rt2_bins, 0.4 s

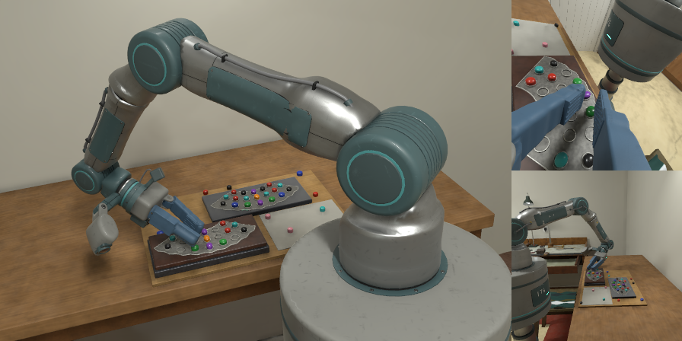R 296 346 69, -33 -80 -49, -94 34 8, 18. Base. Camera -724 154 755, 88 5 -47, 1 -100 -8

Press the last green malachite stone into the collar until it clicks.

0 131 128 120 128 128 128 205 128 128 128
